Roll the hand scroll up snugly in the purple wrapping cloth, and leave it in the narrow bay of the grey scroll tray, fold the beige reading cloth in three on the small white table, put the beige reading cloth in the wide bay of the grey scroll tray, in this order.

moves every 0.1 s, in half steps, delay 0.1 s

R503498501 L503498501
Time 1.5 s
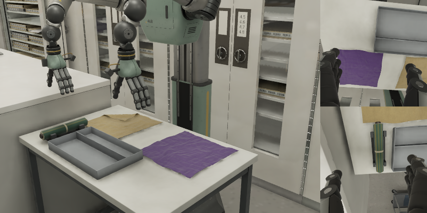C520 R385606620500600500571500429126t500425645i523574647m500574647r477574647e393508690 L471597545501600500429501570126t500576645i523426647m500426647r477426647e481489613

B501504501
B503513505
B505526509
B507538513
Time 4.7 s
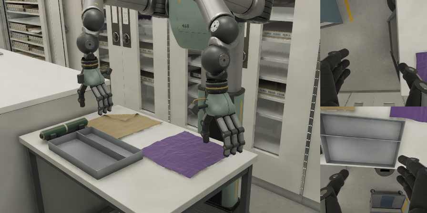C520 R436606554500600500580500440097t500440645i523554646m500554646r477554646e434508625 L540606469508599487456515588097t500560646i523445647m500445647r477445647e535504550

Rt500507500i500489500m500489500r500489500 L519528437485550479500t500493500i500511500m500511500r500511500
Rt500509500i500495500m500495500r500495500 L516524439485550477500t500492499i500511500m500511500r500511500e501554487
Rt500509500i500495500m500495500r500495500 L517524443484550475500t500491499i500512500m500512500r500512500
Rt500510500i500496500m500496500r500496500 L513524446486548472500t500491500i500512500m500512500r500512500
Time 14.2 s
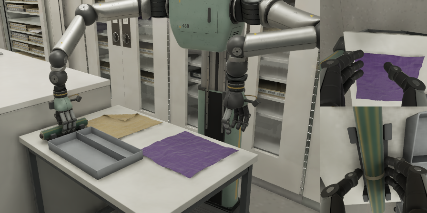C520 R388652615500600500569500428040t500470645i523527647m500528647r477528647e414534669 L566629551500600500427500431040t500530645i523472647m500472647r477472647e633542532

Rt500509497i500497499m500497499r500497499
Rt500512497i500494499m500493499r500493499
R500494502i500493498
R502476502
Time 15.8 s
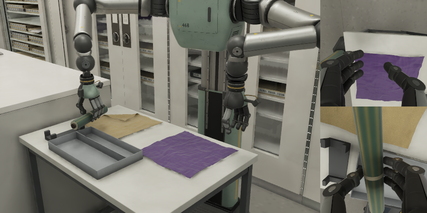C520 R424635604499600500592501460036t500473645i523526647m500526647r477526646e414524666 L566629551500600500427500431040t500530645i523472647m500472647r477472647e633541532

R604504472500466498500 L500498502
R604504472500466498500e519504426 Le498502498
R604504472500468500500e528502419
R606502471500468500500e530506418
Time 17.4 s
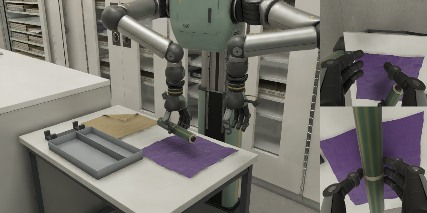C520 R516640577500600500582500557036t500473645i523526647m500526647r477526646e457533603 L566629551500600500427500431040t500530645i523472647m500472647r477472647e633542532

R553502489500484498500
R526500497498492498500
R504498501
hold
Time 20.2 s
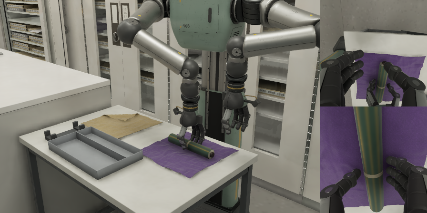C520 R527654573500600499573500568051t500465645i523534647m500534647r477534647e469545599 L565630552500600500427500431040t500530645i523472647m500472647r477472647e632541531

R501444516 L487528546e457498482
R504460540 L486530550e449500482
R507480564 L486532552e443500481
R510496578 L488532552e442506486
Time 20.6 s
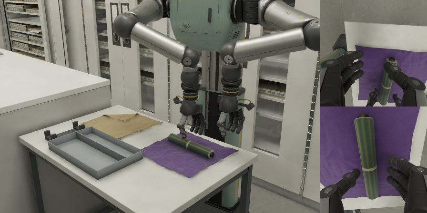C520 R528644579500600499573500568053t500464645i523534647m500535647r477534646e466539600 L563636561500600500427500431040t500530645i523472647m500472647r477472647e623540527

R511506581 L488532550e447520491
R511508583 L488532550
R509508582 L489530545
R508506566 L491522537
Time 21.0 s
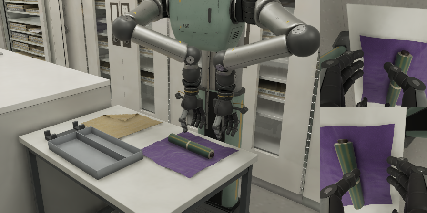C520 R530645596500600499573500568053t500464645i523535647m500535647r477534646e464542601 L560644572500600500427500431040t500530645i523472647m500472647r477472647e611544525

R506506548 L493514526
R503502526 L497506513
hold
hold
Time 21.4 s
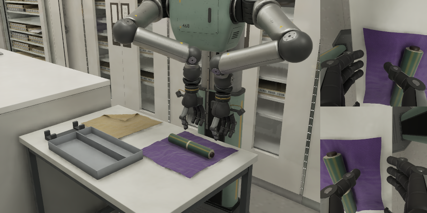C520 R531646604500600499573500568053t500464645i523535647m500535647r477534646e465545601 L559647576500600500427500431040t500530645i523472647m500472647r477472647e605549525

hold
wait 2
R499500504
R497500505
hold
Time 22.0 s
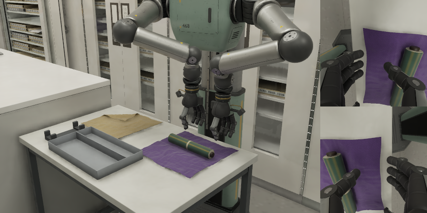C520 R531646604500600500573500568053t500464645i523535647m500535647r477534646e465545601 L559647576500600500427500431040t500530645i523472647m500472647r477472647e605549525

hold
hold
R495512495t500503500i500496500m500496500r500497500 L493512497
R488528490t500505500i500495500m500495500r500495500 L486528491
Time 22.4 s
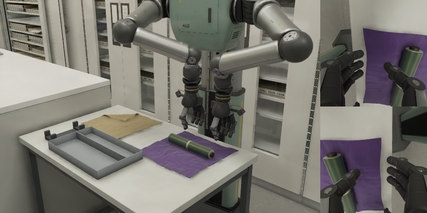C520 R531647604500600500573500568053t500464645i523535647m500535647r477534646e465545601 L559647576500600500427500431040t500530645i523472647m500472647r477472647e605549525

R485536487500502500500i500495500m500495500 L483538489498502500500
R485538487t500505500i500496500m500496500r500495500 L483540489
R490536492i500498500r500499500 L491536494500502500500
R496528499t500501500r500499500 L496528499
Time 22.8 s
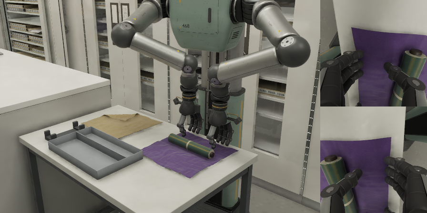C520 R528655601500600500574500568043t500468645i523529647m500529647r477529647e463549603 L556656573500600500427500432040t500530645i523472647m500472647r477472647e604553526

R498522502t500502500i500499500m500498500r500499500e504508501 L500522502
R501518504t500501500m500499500 L500518502
R500512502 L500516502
hold
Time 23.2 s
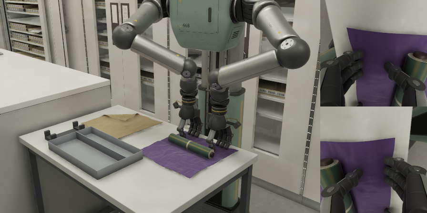C520 R528659601500600499573500568040t500469645i523528646m500527646r477528646e464551604 L556659573500600500426500432040t500530645i523472646m500473646r477473646e605555527

Lr500499501
Rt500502500m500501500 Li500499501m500499501
hold
Rm500502501 L500512502
L498508502r500499502
Rr500500501
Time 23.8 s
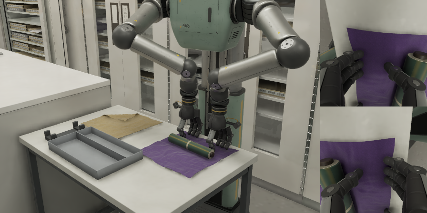C520 R528659601500600500573500568040t500470645i523528646m500528646r477528646e464551604 L556659573500600500426500432040t500530645i523472646m500472646r477472646e605555527

hold
Rt500502501 L500508502m500499502
Ri500501501 Lt500500501r500498502
Ri500499501m500500501r500499501 Lt500498501i500501501m500501501r500501501
Rt500505500i500495500m500496500r500495500 Lt500495500i500505500m500504500r500505500
Rm500495500 Lt500494500m500506500
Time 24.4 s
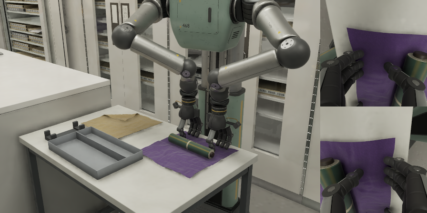C520 R528658601500600499573500568040t500470645i523528647m500528647r477528647e463551604 L556658573500600501426501433039t500530645i523472647m500473647r477473647e605555527

Rt500506500i500495500m500495500r500494500 Lt500494500i500506500r500506500
Rt500505500i500495500m500495500r500495500 Lt500494500i500505500m500505500r500505500
Rt500505500m500496500r500495500 Lt500494500i500505500m500505500r500505500
Rt500505500i500496500m500496500r500495500 Lt500494500i500505500m500505500r500505500
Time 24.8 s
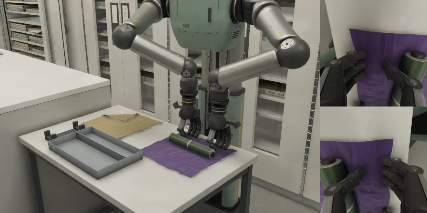C520 R528659601500600499573500568031t500474645i523523646m500523646r477522646e464551604 L555659573500600500426500432029t500525645i523478646m500478646r477478646e605555527

Rt500505500i500496500m500496500r500496500 Lt500495500i500504500m500504500r500504500
Rt500505500r500496500 Lt500495500i500504500m500504500r500504500
R499512506t500505500i500497500m500497500r500496500 Lt500495500i500504501m500504501r500504501
Ri500497501m500497501r500496501 Lt500495500i500504501m500504501
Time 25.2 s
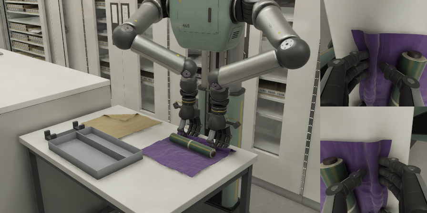C520 R528659600500600499574501568023t500478645i523518646m500518646r477517646e464551604 L555659573499600500426499432018t500519645i523484646m500484646r477484646e605555527

Rt500504501i500497501m500497501r500496501 Lt500496500i500504500m500504500r500504500
Rt500504501i500497501m500497501r500496501 Lt500496500i500504500m500504500r500504500
Rt500504500i500496500m500496500r500496500 Lt500496500i500504500m500504500r500504500
Rt500505500i500496500m500496500r500495500 Lt500496501i500504501m500504501r500504501
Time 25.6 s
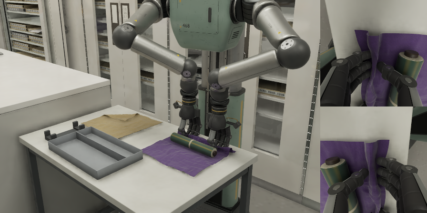C520 R528659601500600499573501568015t500482645i523514646m500514646r477512646e464551604 L555659573500600500426499432008t500514644i523489646m500489646r477489646e605555527

Ri500496500m500496500r500495500 Lt500496501i500504501m500504501r500503501
Rt500504501i500497501m500497501 Lt500496501i500504501m500504501r500504501
Rt500503501i500497501m500497501r500496501 Lt500501500i500505500m500505500r500504500
Rt500503501i500497501m500497501r500496501 Li500505500m500506500r500505500
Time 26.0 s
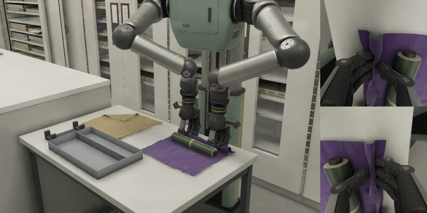C520 R528659601500600499573501568005t500486644i523509646m500509646r477506646e464551604 L555658573499600499426499432001t500511645i523493647m500493647r477493647e605555527

Rt500504501i500496501m500496501r500496501 Li500505500m500501500r500505500
Rt500499500i500496500m500496500r500496500 Lt500496499i500501499m500501499r500500499
Ri500496500m500495500 Lt500492498i500501499m500502499r500500499
Rt500501500m500499500r500499500 Lt500489496i500501498m500504498r500501498
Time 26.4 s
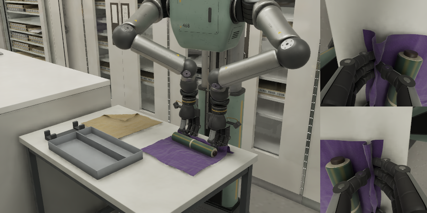C520 R528658601500600499573501568000t500488645i523505647m500506647r477502647e464551604 L555659573499600500426499432000t500513645i523499646m500495647r477498646e605555527

Rt500505499i500500499m500498499r500499499 Li500502499
Rt500508498i500499499m500497499r500497499
Rt500510497i500498499m500496498r500496498 Lr500501500
R499510504 L503506504
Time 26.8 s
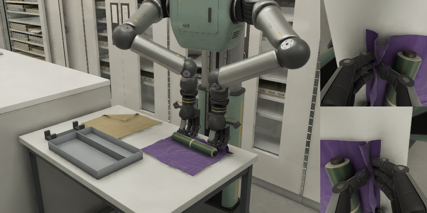C520 R528659601500600499573500568000t500489644i523503645m500506646r477500646e464551604 L555659573499600499426499432000t500511644i523500645m500493646r477499645e605555527

R501502504 L503498505
R503490505 L504486507
R506478507 L504474509
R508468511m500493498 L507466513
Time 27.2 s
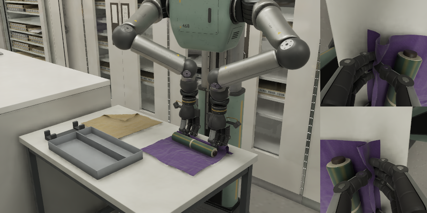C520 R528658601500600499574500568000t500490644i523501645m500508647r477499645e464551603 L556658573500600500426500432000t500510644i523500645m500493647r477499645e604555527

R510464510 L507464515
R510468510 L507468513
R506482507m500492497 L504480507
R501494504i500499500
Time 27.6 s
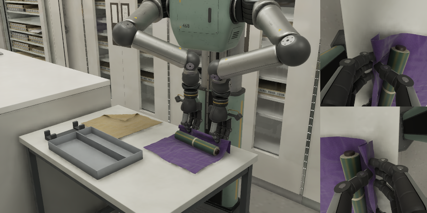C520 R530651602500600499574500568000t500491644i523501645m500509648r477498645e465547602 L557650575500600500426500432000t500509644i523500645m500492647r477499645e604552526

L500500502
Rr500498500 Le493492497
Rt500507497
hold
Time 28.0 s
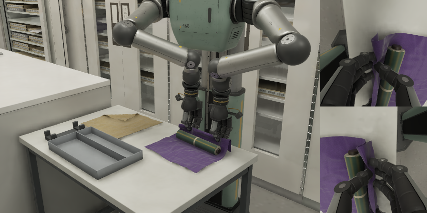C520 R530650602500600500574500568000t500491644i523500645m500509648r477498645e465547602 L558650575500600500426500432000t500509644i523500645m500492647r477499645e604551526

Rm500491497
hold
Rr500499499
hold
R498494498 L496494499
R490484492 L488484492
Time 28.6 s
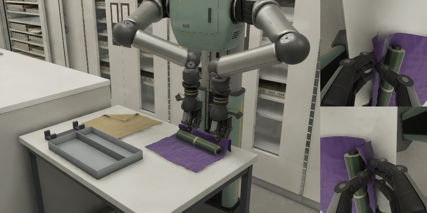C520 R530650602500600500574500568000t500491644i523500645m500508648r477497645e465547602 L557650575500600500426500432000t500509644i523500645m500492647r477499645e603550525

R481476486 L478478484
R473476479 L471478478
R470482476 L470482474
R470490476 L470490476
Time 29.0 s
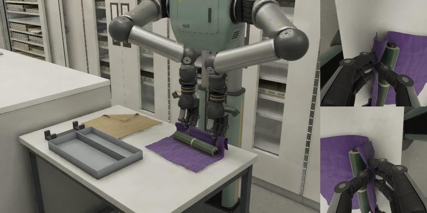C520 R526645598500600500574500568000t500491644i523500645m500508648r477497645e461543603 L552646571500600500426500432000t500509644i523500645m500492647r477499645e602547524

R473498477 L470498476
R475502477 L473502477
R477504480 L475502481
R478506484 L480504484
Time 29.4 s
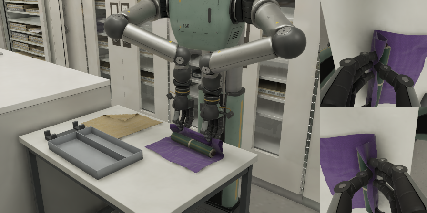C520 R520645592500600500574500568000t500491644i523500645m500508648r477497645e457541605 L546645565500600500426500432000t500509644i523500645m500492647r477499645e599546524

R481508486 L483508485
R485508489 L485508489
R488506492 L488506492
hold
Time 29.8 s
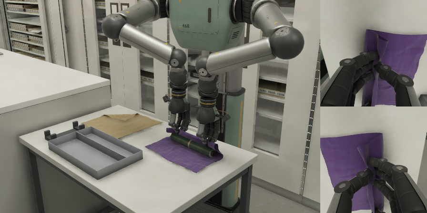C520 R516647589500600500573500568000t500491644i523500645m500508648r477497645e454541606 L543647562500600500426500432000t500509644i523500645m500492647r477499645e598546524

L498500502
hold
R500500502
R498500500t500506497i500501500m500493497r500501500 Lt500494497i500498500m500506498r500499500
Rt500497499i500510501m500502498r500511501 L496498499t500503499i500490501m500497499r500490501
R496498499t500485500i500517501m500514499r500524502e500490498 L493498497t500514501i500483502m500485500r500479502
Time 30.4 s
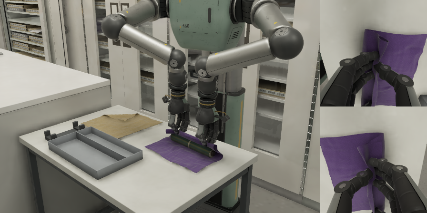C520 R516647589500600500574500568000t500492644i523500645m500509648r477497645e454541606 L542647561500600500426500432000t500509644i523500645m500492647r477499645e597546524

R493498497t500479501i500521501m500516499r500527501e500488498 L493498497t500520501i500479501m500480500r500481501
R496498499i500519501m500517500r500521501e496494501 L495496497i500481501r500481501
R496498499i500515501r500513500e496500503 L493496495i500486500
R495496497e495500503 L493488495
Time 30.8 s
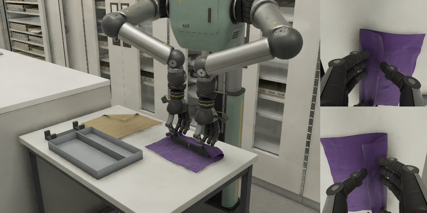C520 R515647588500600500574500568029t500476645i523519646m500522647r477522646e454539606 L541647560500600500426500432031t500524645i523481646m500476647r477479646e597546524

R493496495 L493470497e495478495
R493490497 L495456505500492500500i500498500e484458493
R496472499 L492456520500476500500e474458493
R493458504 L489466535500460500500e460466496
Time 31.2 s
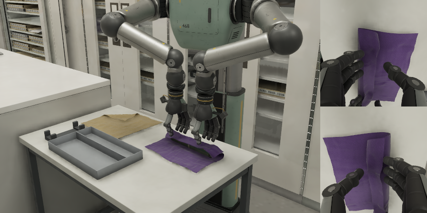C520 R513646586500600500574500568039t500471645i523528647m500528647r477528646e453539607 L540642559500600500428500431039t500529645i523473646m500472647r477472647e595541523

R480450512 L489482543500452500500e455480499
R464450524 L490494547500448500500e456498503
R446462534 L488500548500446500500e452498504
R435470538 L488500548502444500500e447496509
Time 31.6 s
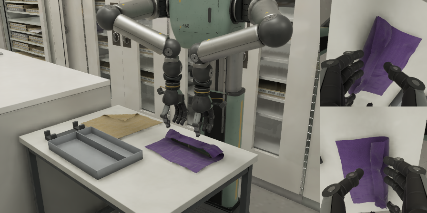C520 R509636589500600499574500568039t500471645i523528647m500528647r477528646e448531609 L538637567500600500455500411040t500529645i523472646m500472647r477472647e586536523

R433472541 L488498548500444500500e449500509
R442476537 L489498543500450500500e459508509
R459484527 L493498536500458500500e467506507
R475490518 L496500528500470500500e471498506
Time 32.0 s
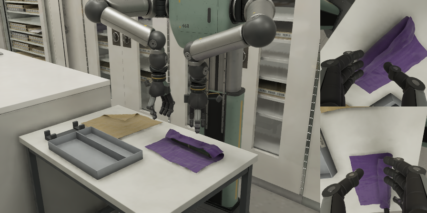C520 R495630596501600499574500568040t500471645i523528647m500528647r477528646e435525621 L535637577500600500494500400040t500529645i523472646m500472647r477472647e575537524

L499500513500486500500e486494501
hold
R502498500
hold
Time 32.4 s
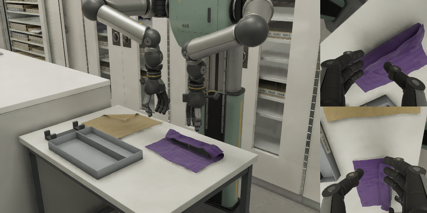C520 R492629599500600499574500568040t500471645i523528647m500528647r477528646e432524624 L534638580500600500508500400040t500529645i523472646m500472647r477472647e571536526

L501506504
R501500504 L503524505
L505540505
L503546504
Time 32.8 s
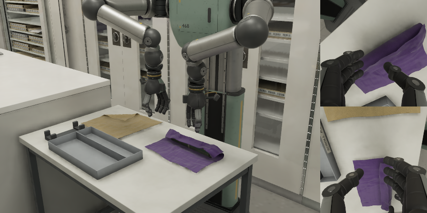C520 R492629598500600499574500568040t500471645i523528647m500528647r477528646e432524624 L534640581501600500508500400040t500529645i523472646m500472647r477472647e571538526

L498542500500502500500
L490530492
L477516480
L467508470
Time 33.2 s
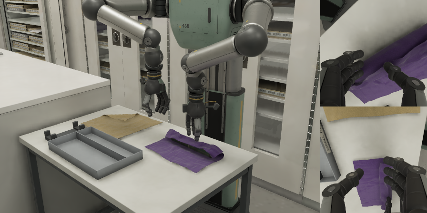C520 R492629598500600500574500568040t500471645i523528647m500528647r477528646e432524624 L533649580501600500507499400039t500529645i523472646m500472647r477472647e571544527

L460508464
L456506458e494490499
L458506458e486492503
L458506458r500497502e484494503
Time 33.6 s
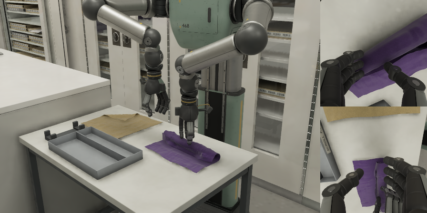C520 R492629599500600500574500568040t500471645i523528647m500528647r477528646e432524624 L525649573500600500507500400040t500530645i523472646m500472647r477474645e571542527

L458506458r500499500e482494504
L458506458e479498506
L458506458e479498507
L458508458e475500509
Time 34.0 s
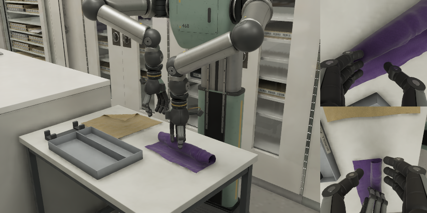C520 R492629599500600499574500568040t500471645i523528647m500528647r477528646e432524624 L515649564500600501507501400040t500530645i523472645m500472647r477472647e568540527

L461500461i500500502e481494506
L469482470
L483462485
L508448509
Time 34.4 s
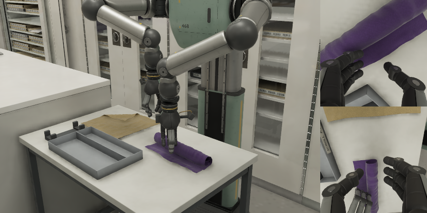C520 R492629598500600500574500568040t500471645i523528647m500528647r477528646e432524624 L506648555501600500507500400040t500530645i523472647m500472647r477472646e563539528

L535452531
L556472554
L563488558
L553494550e515500495
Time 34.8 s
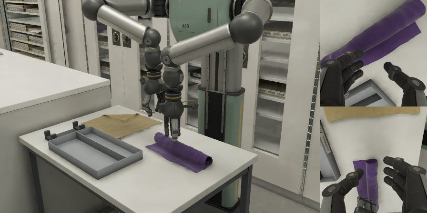C520 R492629599500600499574500568040t500471645i523528647m500528647r477528646e432524624 L512639561500600499507499400040t500530645i523472647m500472647r477472646e568534526

L535496531e509498496
L515498515e502500500
hold
hold
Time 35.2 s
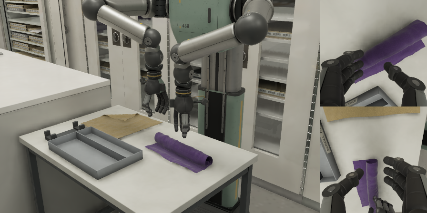C520 R492629599500600500574500568040t500471645i523528647m500528647r477528646e432524624 L521639568500600500507499400040t500530645i523472647m500472647r477472646e570535526

hold
Rt500497500i500503500m500503500r500503500 L505518505
Rt500494500i500506500m500506500r500506500 L510538508
Rt500490500i500509500m500509500r500509500 L510546508500502500500
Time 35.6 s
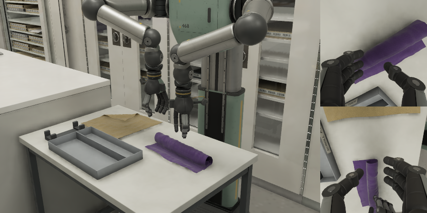C520 R492629599500600500574500568042t500470645i523529647m500529647r477529646e432524624 L521642569501600500507500400040t500530645i523472647m500472647r477472646e570538526

Rt500489500i500511500m500511500r500511500 L503540504
Rt500488500i500511500m500511500r500511500 L491530494
Rm500508500 L478518482
L466510473
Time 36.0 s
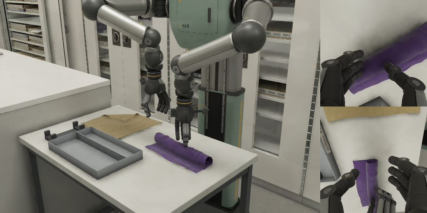C520 R492629598500600500574500568062t500460645i523539647m500539647r477539647e432524624 L521649568501600499507499400040t500529645i523472647m500472647r477472646e569541527

L460510464r500500501
L458508458r500498502e479496506
L458508458r500497503e475492507
L456508456
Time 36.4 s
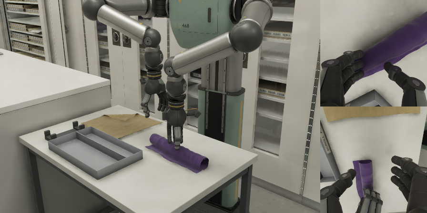C520 R492629599500600500574500568071t500455645i523543647m500543647r477543646e432524624 L512649561500600501506501400041t500530645i523472647m500471646r477474645e567540528

L460508457
L465508462r500501500
L466508464i500501500r500501499
L471510469
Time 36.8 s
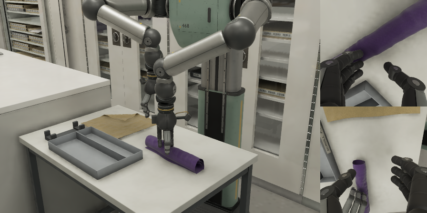C520 R492629599500600499574500568071t500455645i523543647m500543647r477543646e432524624 L502649553501600501506501400040t500530645i523471646m500472647r477471647e561539529

L478510474i500501501
L481506479
L482502481i500499502
L480494482
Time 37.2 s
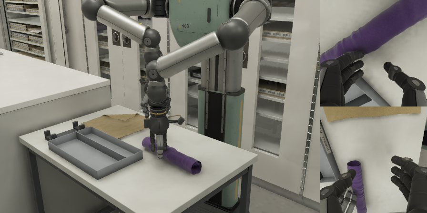C520 R492629598500600500574500568071t500455645i523543647m500543647r477543646e432524624 L496650547501600501507501400040t500530645i523473646m500472647r477472646e557540531

L480482482
L491458486500502502500
R502500500 L508442488500508500500i500500499
R507504484 L538446478498524500500
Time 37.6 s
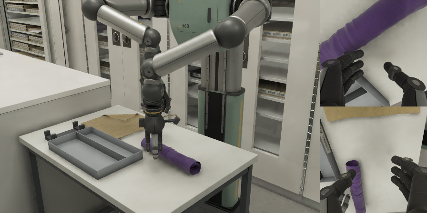C520 R492629598500600499574500568071t500455645i523543647m500543647r477543646e432524624 L492646543500600500506500400040t500530645i523472647m500472647r477472646e556537532

R511508465 L566462466500542500500e557456472
R516512441 L583474456500550500500e570456471
R523516424 L585478456500552500500
R525518415500502500500 L585478458500552500500
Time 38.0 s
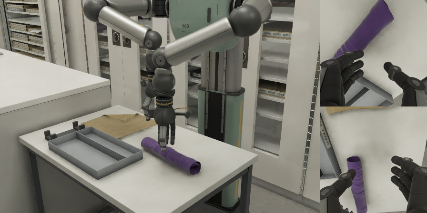C520 R494631591500600500574500568071t500455645i523543647m500543647r477543646e436525620 L504637536500600499479500402040t500530645i523472646m500472647r477472646e568528526

R522518412 L585478458500552500500
R523520415 L583480458500552498500
R523520415 L578478461500550498500
R521518418498502500500 L563482470500540500500
